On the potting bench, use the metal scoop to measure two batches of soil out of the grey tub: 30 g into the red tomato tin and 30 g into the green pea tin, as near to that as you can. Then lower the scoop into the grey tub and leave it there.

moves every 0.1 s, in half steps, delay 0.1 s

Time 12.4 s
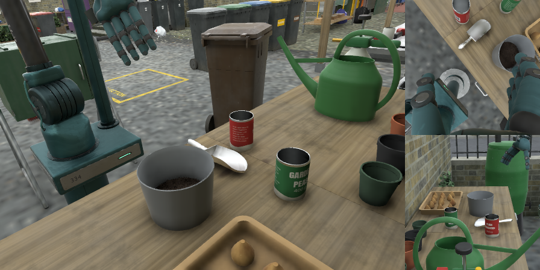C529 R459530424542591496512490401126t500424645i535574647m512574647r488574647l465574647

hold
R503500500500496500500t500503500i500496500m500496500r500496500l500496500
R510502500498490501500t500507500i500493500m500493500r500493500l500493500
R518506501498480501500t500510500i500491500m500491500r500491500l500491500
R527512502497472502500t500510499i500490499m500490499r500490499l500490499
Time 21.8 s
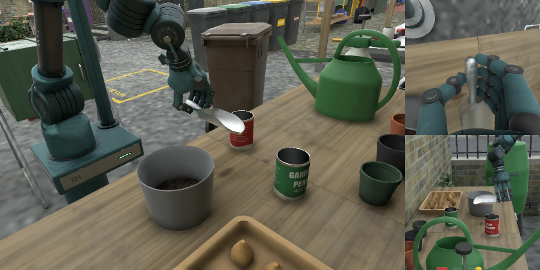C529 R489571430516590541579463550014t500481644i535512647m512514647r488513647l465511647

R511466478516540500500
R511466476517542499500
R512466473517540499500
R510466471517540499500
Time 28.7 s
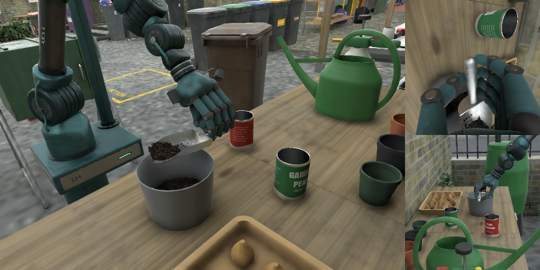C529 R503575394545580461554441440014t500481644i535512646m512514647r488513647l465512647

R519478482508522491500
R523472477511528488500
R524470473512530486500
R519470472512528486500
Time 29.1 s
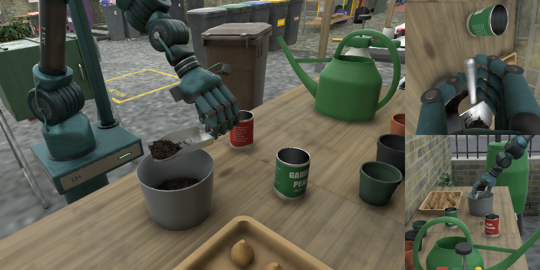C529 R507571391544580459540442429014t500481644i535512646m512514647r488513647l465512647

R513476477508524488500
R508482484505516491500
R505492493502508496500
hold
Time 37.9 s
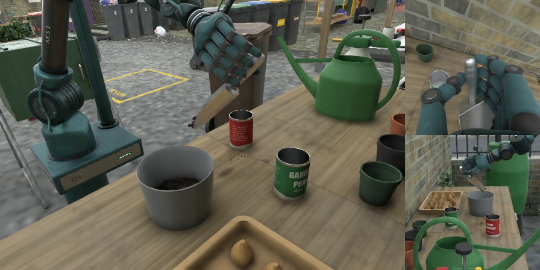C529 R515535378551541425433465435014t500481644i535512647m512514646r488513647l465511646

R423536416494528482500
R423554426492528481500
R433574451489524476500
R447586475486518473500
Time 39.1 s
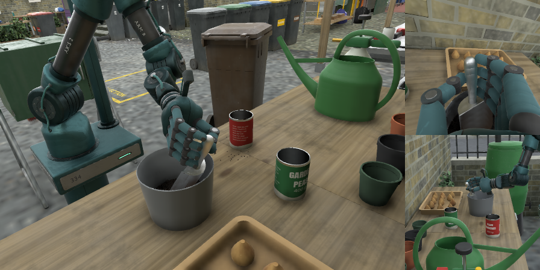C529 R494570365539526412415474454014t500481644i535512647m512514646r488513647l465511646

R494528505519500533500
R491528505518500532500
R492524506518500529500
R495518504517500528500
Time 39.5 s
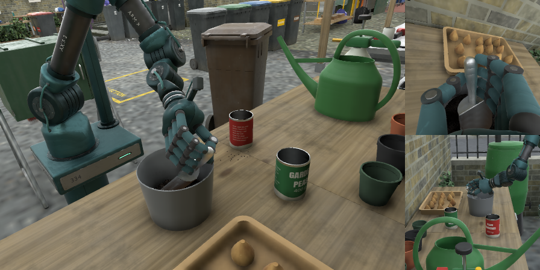C529 R493576365532543416421463451014t500481644i535512647m512514646r488513647l465511646

R503508500516500526500
R509498495516500526500
R517490489518500529500
R523488487520500535500
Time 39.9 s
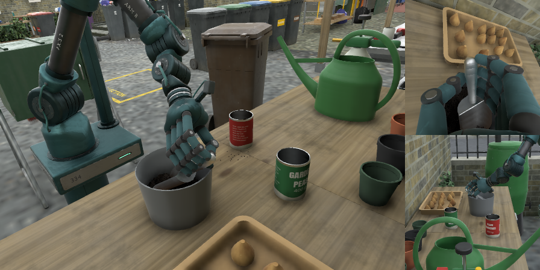C529 R494577365524556421428455447014t500481644i535512647m512514646r488513647l465511646

R527488486521500537500
R527490486523500538500
R530494484523500538500
R533498481524498540500
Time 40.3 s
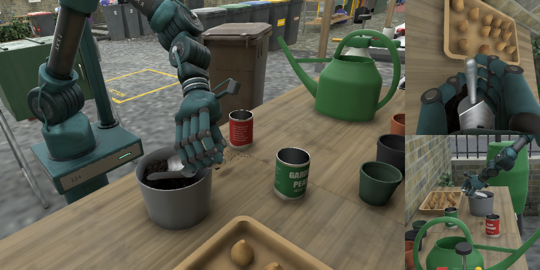C529 R499575362508571430440447440014t500481644i535512647m512514646r488513647l465511646

R537500479521500539500
R537500479521500539500
R532500482519500536500
R526498484518500532500
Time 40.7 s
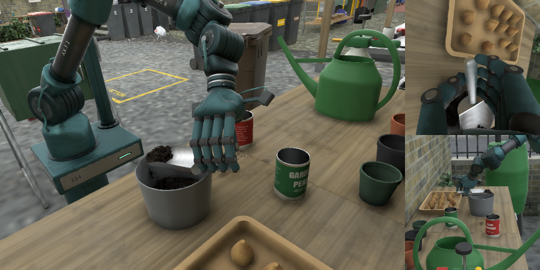C529 R505575358489579440454443432014t500481644i535512647m512514646r488513647l465511646

R518498491514500524500
R512500496511500517500
R503498498506500511500
hold
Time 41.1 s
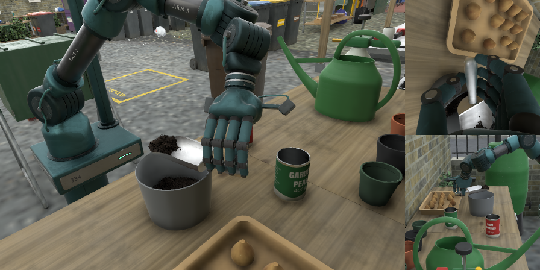C529 R508575357479582447461443427014t500481644i535512647m512514646r488513647l465511646

hold
hold
hold
hold
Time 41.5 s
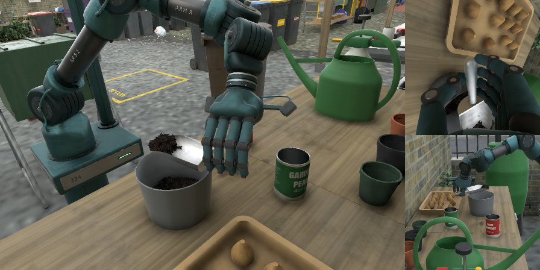C529 R508575357479582447462443428014t500481644i535512647m512514646r488513647l465511646

hold
hold
hold
hold
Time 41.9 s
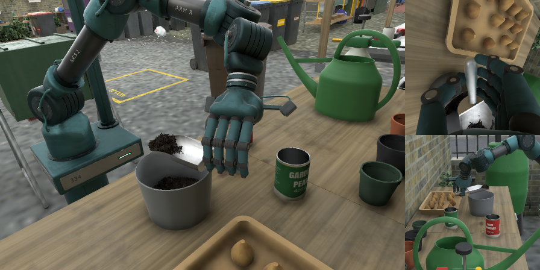C529 R508575357479582446462443428014t500481644i535512647m512514646r488513647l465511646

hold
hold
hold
hold
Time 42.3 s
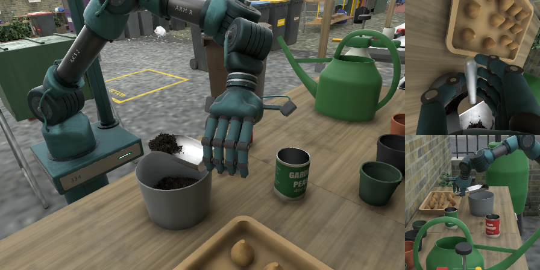C529 R508575357479582446462443428014t500481644i535512647m512514646r488513647l465511646

R501500502
R501500502501500504500
R503498500505498509500
R506496501508494514500
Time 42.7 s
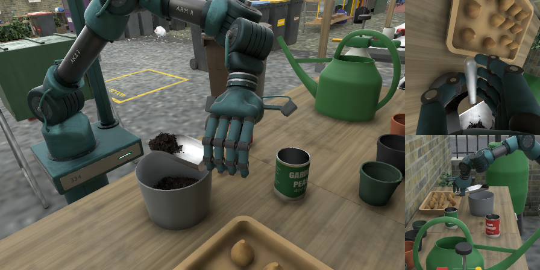C529 R508575357477582447463442427014t500481644i535512647m512514646r488513647l465511646

R512492506511486520500
R519488511510478523500
R525488519509470524500
R530486522507464522500
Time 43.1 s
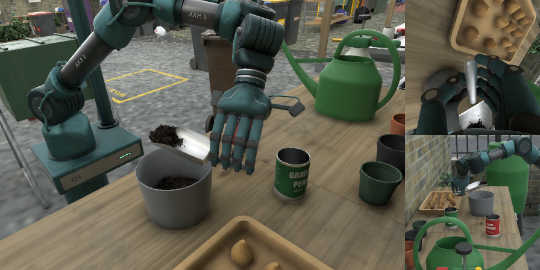C529 R511573359473582449480444420014t500481644i535512647m512514646r488513647l465511646

R534488529506460518500
R538488531504458515500
R537488534502458512500
R541492536501456507500
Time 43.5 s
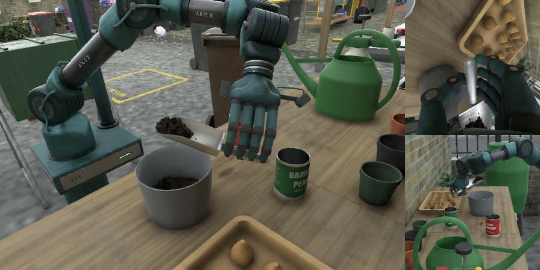C529 R518571364479581445508445417014t500481644i535512647m512514646r488513647l465511646

R542492540501456504500
R542492540501456502500
R548494544501456502500
R550494544502456499500
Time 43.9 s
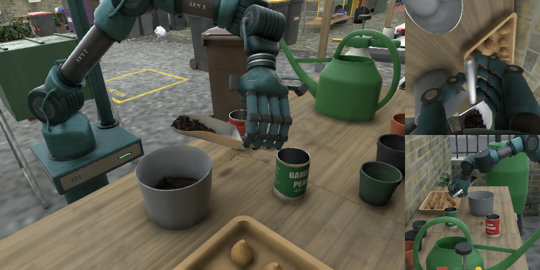C529 R527569372494581441533446423014t500481644i535512647m512514646r488513647l465511646

R555496550502458496500
R558496554502458493500
R566500557505458491500
R573502560507458489500i500490496m500482491l500493498
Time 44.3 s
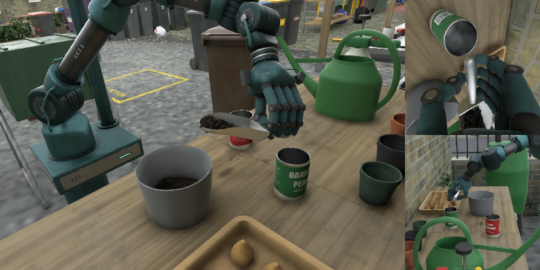C529 R538569382513581443551445434014t500481644i535512647m512514646r488513647l465511646

R582504568509460485500
R590506574510464484500
R593512575513470482500
R597518577516476482500
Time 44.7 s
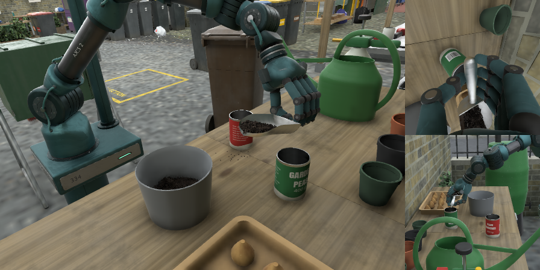C529 R555571396534582454560444443014t500481644i535511646m512514646r488513647l465511647

R594524573516484482500
R590530569516490482500
R574536554519494479500
R551534536523496477500
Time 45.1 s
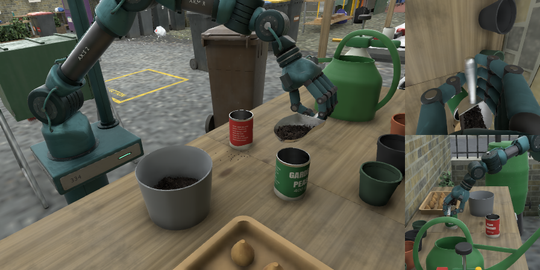C529 R572576409547582467558443442014t500481644i535511646m512514646r488513647l465511647

R520512512526500474500
R499484496529500472500
R488466484529500472500
R484466482526500474500
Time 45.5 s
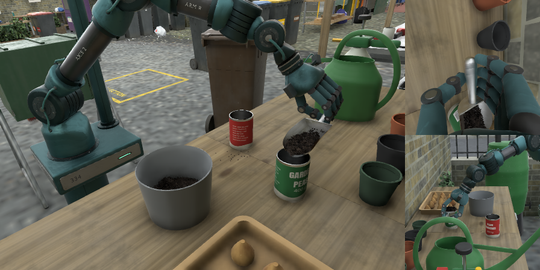C529 R574575410561577481549445433014t500481644i535511646m512514646r488513647l465511647

R485470484523500477500
R485472484519500479500
R486478486519500482500
R486480486518500484500
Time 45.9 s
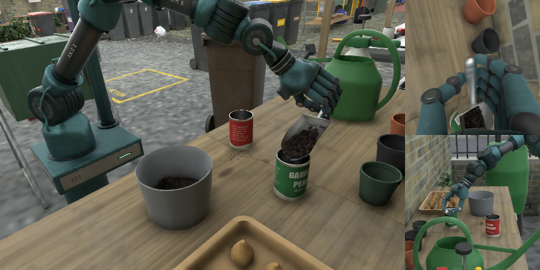C529 R572570408571570491541448425014t500481644i535511646m512514646r488513647l465511647

R486480486518500484500
R486478486518500484500
R485478484518500484500
R485478484518500484500
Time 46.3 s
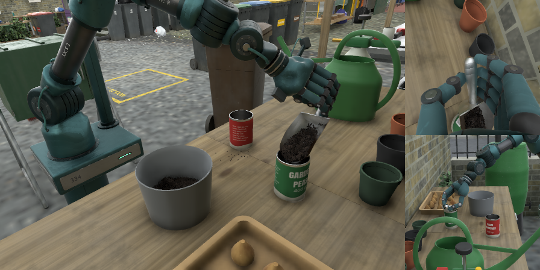C529 R569566405578562498536452420014t500481644i535511646m512514646r488513647l465511647

R485478484516500482500
R486478486518500481500
R485478484519500482500
R485476484518500484500
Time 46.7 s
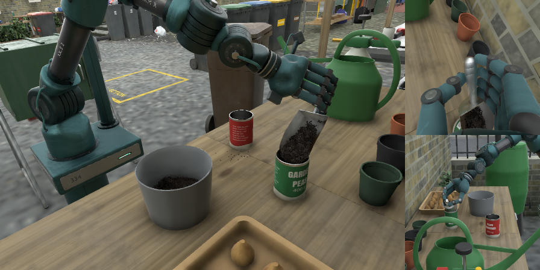C529 R567561402585552505531458415014t500481644i535511646m512514646r488513647l465511647

R485476484518500484500
R484478482518500484500
R482480481518500484500
R481480482516500482500
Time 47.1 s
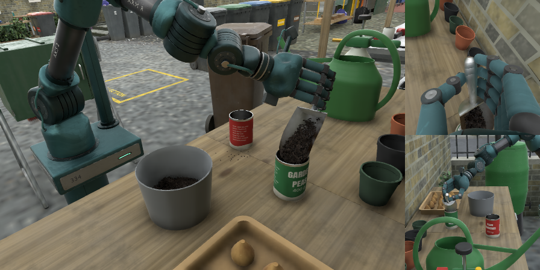C529 R564556399590542510527465410014t500481644i535511646m512514646r488513647l465511647

R481480482518500481500i500492496m500483492l500492496
R481480479519500479500
R476480473524500479500
R471478470524500476500
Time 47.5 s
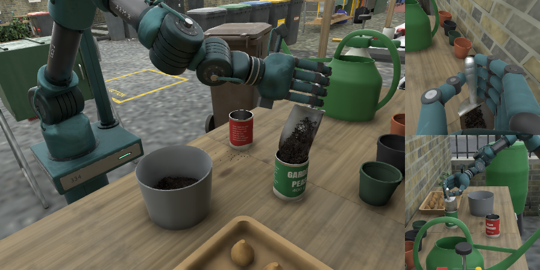C529 R560552396595529514522473406014t500481644i535511646m512514646r488513647l465511646

R467480468526500474500
R468484469524500476500
R474488474521500481500
R482492481516500485500
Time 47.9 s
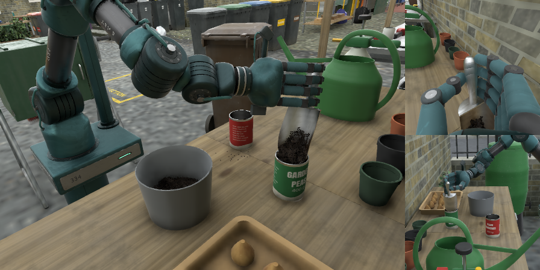C529 R554548390598512517519484403014t500481644i535511646m512514646r488513647l465511646

R491498492
hold
hold
hold
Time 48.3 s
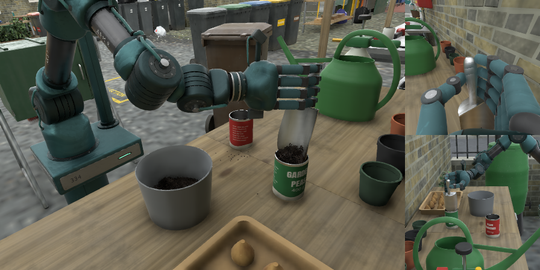C529 R553548389598508517518487403014t500481644i535511646m512514646r488513647l465511646

hold
hold
R500502500
hold
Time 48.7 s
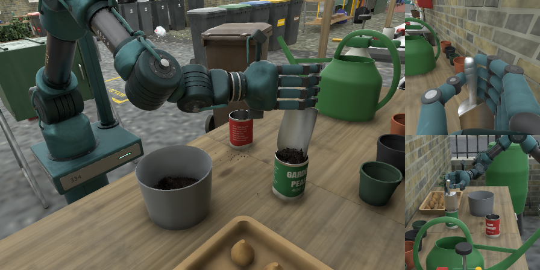C529 R553548389598508517518487403014t500481644i535511646m512514646r488513647l465511646

hold
hold
hold
R505496506498500504500
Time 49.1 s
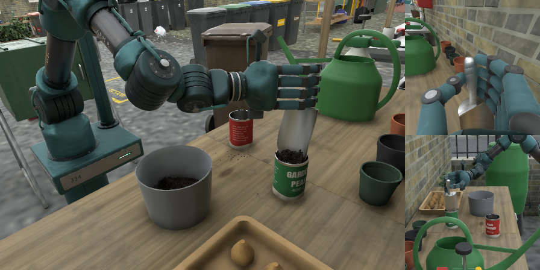C529 R553548389598508518518487403014t500481644i535511646m512514646r488513647l465511646

R508490514492502509500
R510476523484506515500
R507464525479510522500
R500458526476514527500
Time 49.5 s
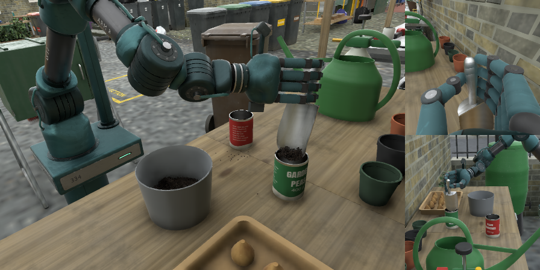C529 R555545392598517514517480403014t500481644i535511646m512514646r488513647l465511646

R488458520475518530500
R468462515475522530500
R451466506476524531500
R427474494480526529500
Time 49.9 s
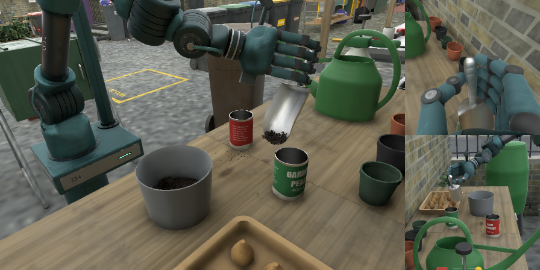C529 R550538394593537497510468406014t500481644i535511646m512514646r488513647l465511646

R405482481484528525500t500526488i500492498l500493498
R388490471489530519500
R384498467493528513500
R383508462496526508500
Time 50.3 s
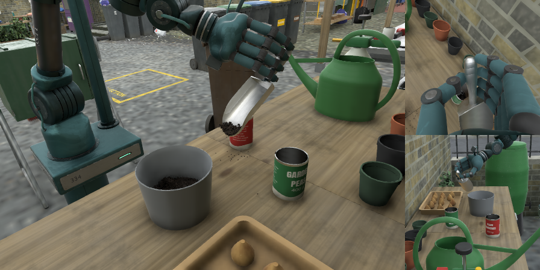C529 R530536390585547478497461408014t500481644i535511647m512514646r488513647l465511647

R384518460500526503500
R388534459502524499500
R394550459502524496500
R411572466502522493500
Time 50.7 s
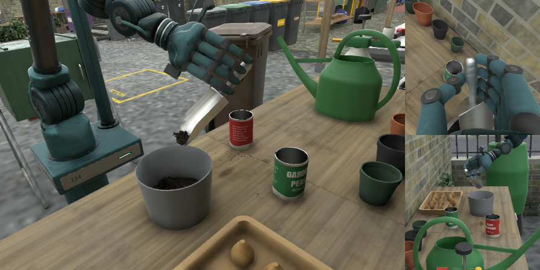C529 R509541382581547465483461409014t500481644i535511647m512514646r488513647l465511647

R429588472503520490500
R450600479503514490500
R469598486501508492500
R483590495
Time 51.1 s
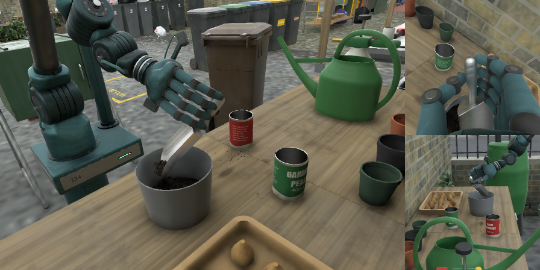C529 R498559377580542457471464411014t500481644i535511647m512514646r488513647l465511647

R492580499
R498568501501500504500
R504556499501500507500
R508544501499500511500
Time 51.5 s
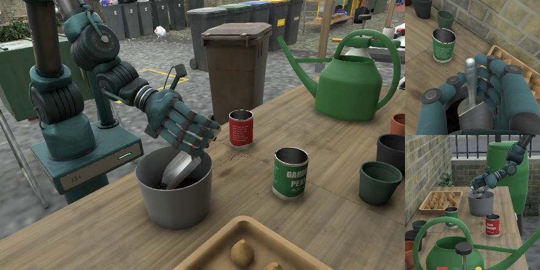C529 R497572377579543457471464411014t500481644i535511647m512514646r488513647l465511647

R510534503499500511500
R508522504497500510500
hold
hold
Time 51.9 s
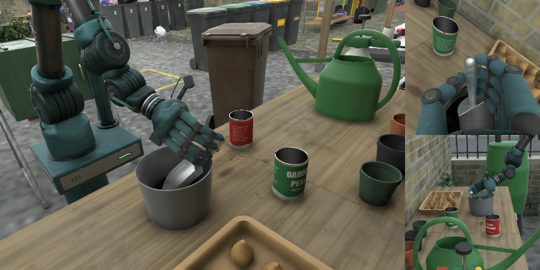C529 R498577377577547456474461412014t500481644i535511647m512514646r488513647l465511647

R500498500500500500500
hold
hold
hold
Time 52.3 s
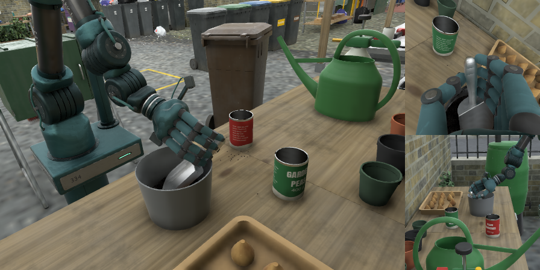C529 R498577377577547456473461412014t500481644i535511647m512514646r488513647l465511647

Rm500484493l500493497
hold
hold
hold
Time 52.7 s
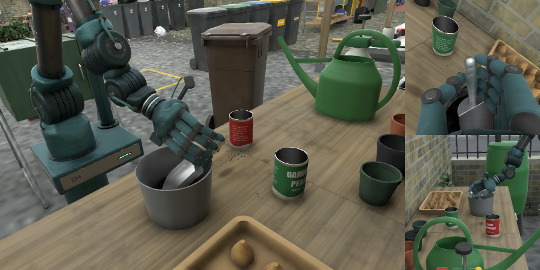C529 R498577377577547456473461412014t500481644i535511647m512514646r488513647l465511647

Rt500517493i500494498m500489496r500492497l500495498
Rt500504498i500499499m500497499r500498499l500499499
Rt500499500i500501500m500501500r500501500l500501500
hold
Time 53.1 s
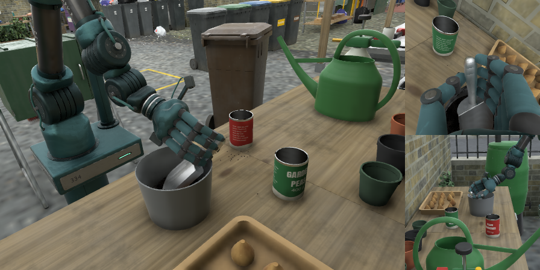C529 R498577377577547456473461412017t500479644i535512647m512515646r488514647l465511647

Rt500500499i500501500m500501500r500501500l500501500
Rt500500499i500501500r500501500l500501500
Rt500497500i500504500m500504500r500504500l500504500
Rt500493500i500510500m500507500r500509500l500510500
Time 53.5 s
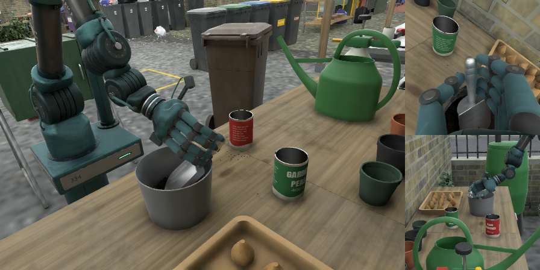C529 R498577377577547456474461412020t500478644i535514647m512517647r488516647l465513647

R500502500t500490500i500513500m500510500r500511500l500513500
Rt500493500i500510500m500507500
Rt500497500
Rm500502500
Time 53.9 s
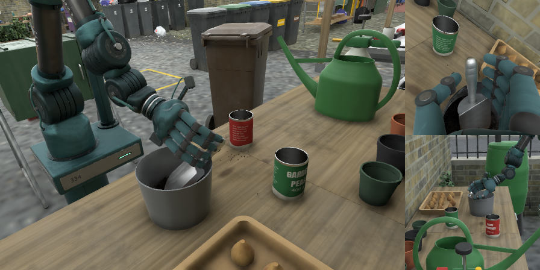C529 R498577377577547456474461412037t500471644i535526647m512525647r488526647l465525647

R496496501t500501500
R485484507502498499500
R473464514504496502500
R461440521507494505500
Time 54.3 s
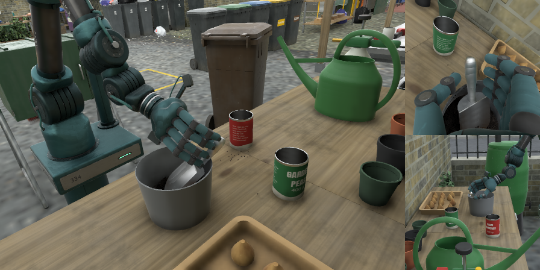C529 R496574378577547458474462411037t500471644i535527647m512526647r488527647l465526647

R457418524513488510500t500498500i500502500m500502500r500502500l500503500
R458402521520482515500t500495500i500505500m500506500r500505500l500506500
R467400516524476517500t500491500i500508500m500509500r500509500l500509500
R476406511526474520500t500489500i500510500m500511500r500511500l500511500
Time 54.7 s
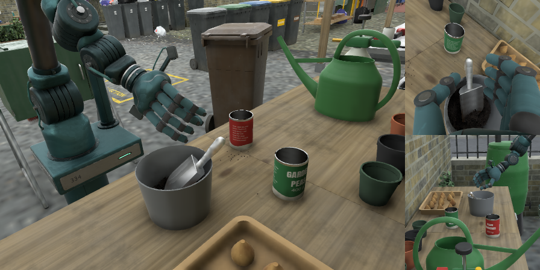C529 R489558383576557471486470405045t500468644i535531647m512531647r488531647l465531647

R482416506527474522500t500487500i500511500m500511500r500512500l500511500
R487426503527474522500t500487500i500512500m500512500r500512500l500512500
R493438501526474520500t500486500i500512499m500512500r500512499l500512499
R496450498525476519500t500486500i500512499m500512500r500511499l500512499
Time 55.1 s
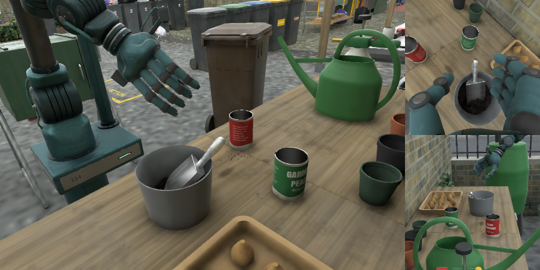C529 R485543384571571494505487401072t500455645i535545647m512545647r488545647l465545647

R500462497521478517500t500486500i500512500m500511500r500511500l500512500
R500474497517484512500t500486500i500512500m500511500r500512500l500512500
R500484497512488508500t500486500i500512500m500511500r500512500l500511500
Rt500488500i500511500m500512500r500511500l500511500
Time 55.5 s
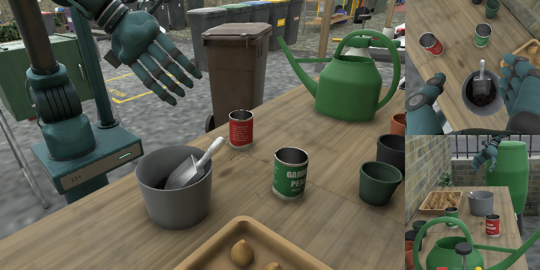C529 R485538384564576510517499402100t500441645i535559647m512559647r488560647l465560647

Rt500486499i500509500m500512499r500511499l500511499
Rt500487500i500510500m500507501r500507501l500511500
Rt500491500i500508500m500507500r500506500
Rt500494499r500504500
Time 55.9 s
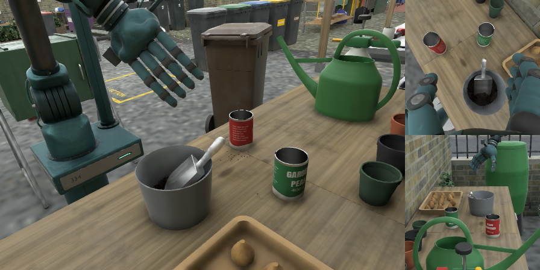C529 R485537384563577512519500402126t500426645i535573647m512572647r488571647l465574647

Ri500501500
hold
hold
hold
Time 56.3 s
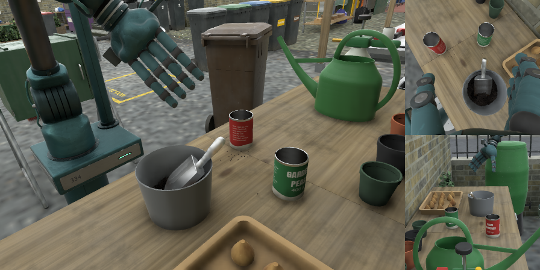C529 R485537384563577512519500402126t500424644i535574647m512574647r488574647l465574647

hold
hold
hold
hold
